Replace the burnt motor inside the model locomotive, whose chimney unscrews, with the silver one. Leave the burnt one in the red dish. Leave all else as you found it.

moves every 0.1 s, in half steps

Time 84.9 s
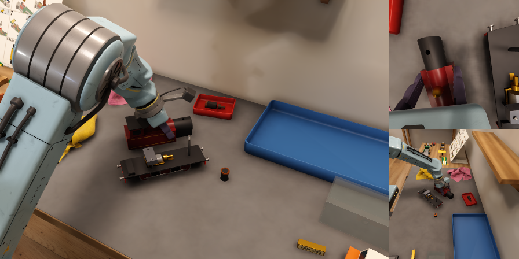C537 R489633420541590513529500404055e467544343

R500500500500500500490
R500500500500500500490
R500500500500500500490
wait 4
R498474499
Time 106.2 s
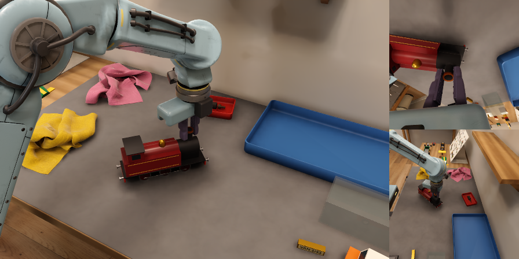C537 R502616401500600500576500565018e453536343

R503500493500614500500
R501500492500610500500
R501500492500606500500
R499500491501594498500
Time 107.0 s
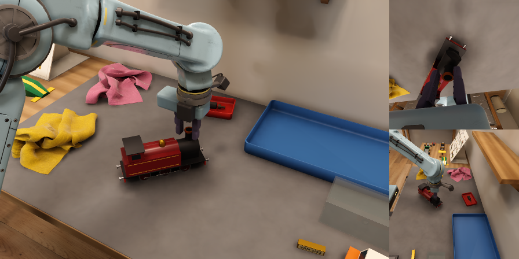C537 R503617399500600500588500452028e446536347

R499500502500498500500
R504500501500482500500
R508500501500460500500
R507500503500432500500
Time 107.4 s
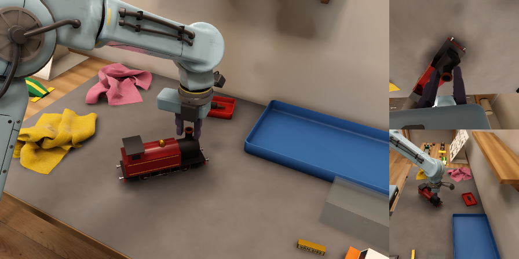C537 R504617399500600500596500473028e447536347

R503500510500404500500e525502486
R501500513500394500500e527502485
R499498513500390500500
R493500512500390500500
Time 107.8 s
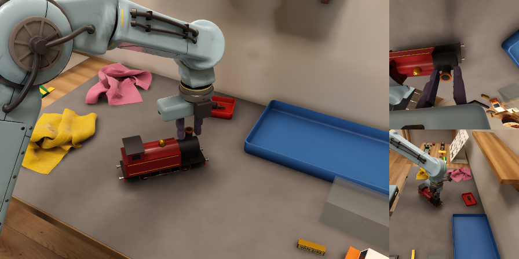C537 R503616402500600500587500550028e453537344

R491500512500390500500
R490500509500388500500
R489500506500390500500
R488500504498390499500
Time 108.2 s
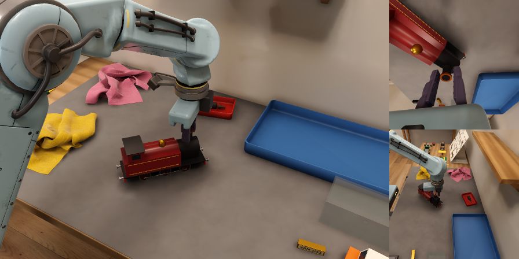C537 R501616403500600501531499595028e456537341

R487500501498390499500
R488500497500392500500
R489500496500392500500
R488500493500388500500e518498477
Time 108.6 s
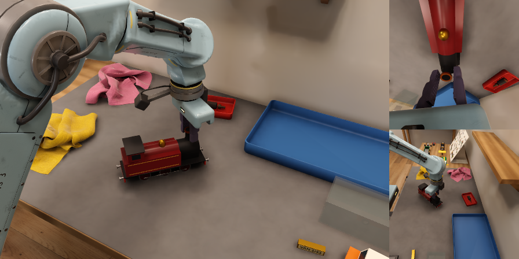C537 R498616403500600500441500581028e458536338

R490500492499390502500
R494500489500392500500
R494500489500394500500
R496498488500396500500
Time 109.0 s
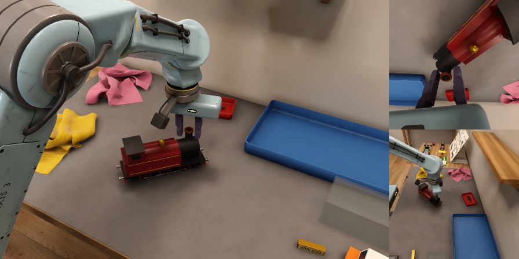C537 R497616400500600500401500512028e461536333

R501500487500396500500
R503500488500398500500
R504500489500396500500
R506500490500394500500e528508479
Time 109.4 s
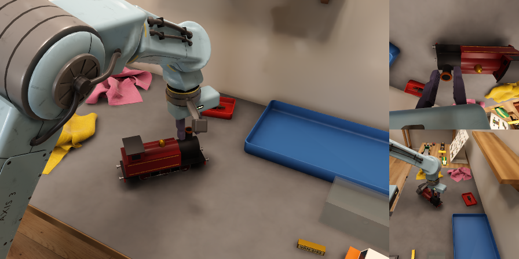C537 R498616398500600500422500438028e465536329

R510500491500394500500
R511500494499396502500
R510500496500404500500
R510502497500420500500
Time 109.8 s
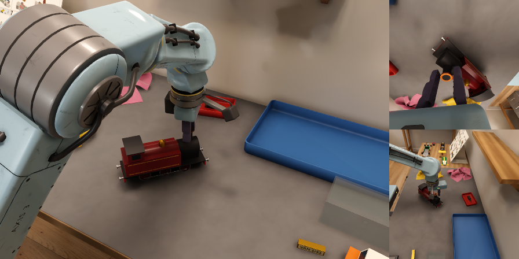C537 R500616396500600501485501401028e471538325

R507500498500444500500
R504500501500472500500
hold
hold
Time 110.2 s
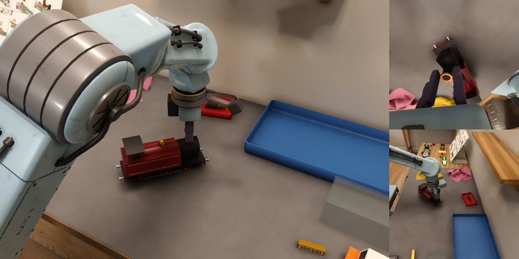C537 R501616397500600500504500400028e472539324

hold
R499500502500502500497
R500498506500502500472
hold
hold
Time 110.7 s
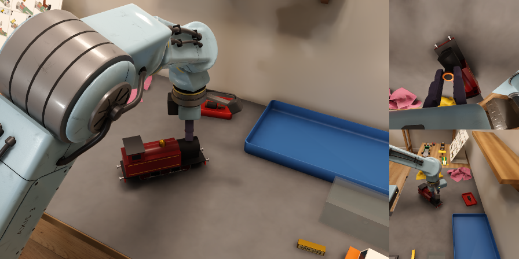C537 R501616397500600500503500400019e473539325

hold
R500500500500504500500
R498500499500528500500
R496500500500556500500
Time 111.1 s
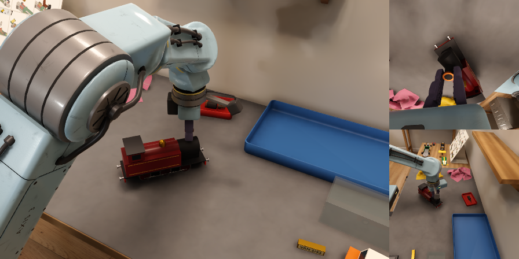C537 R500616397500600501494501400018e472539325

R493500502500580500500
R492500503500594500500
R491500505500600500500
R493500506500604500500e483494515
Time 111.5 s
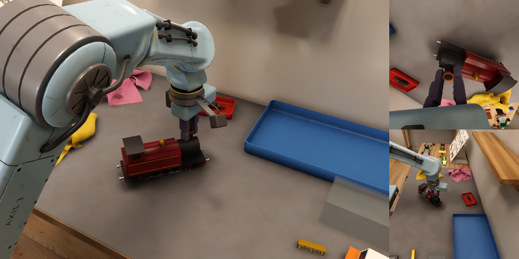C537 R499616398500600500432500427018e467537328

R495500507500602500500e486496514
R497500507500604500500
R499500508500608500500
R501500509500610500500
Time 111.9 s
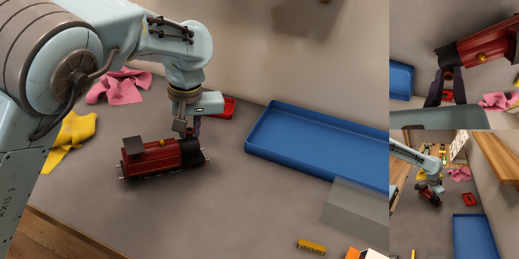C537 R498616400500600500400500498018e463536331

R501500509500606500500
R503500508500608500500
R504500506500606500500
R507500505500606500500
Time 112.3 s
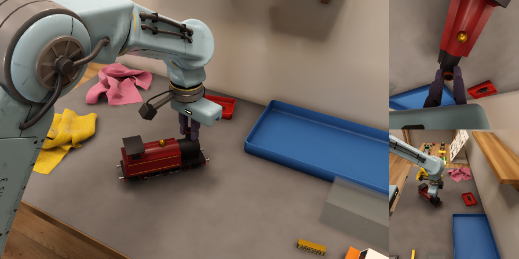C537 R499616401500600500430500571018e459536336

R507500505500606500500
R507500503498608499500
R508500501500606500500e490502513
R509500499500610500500e491502512
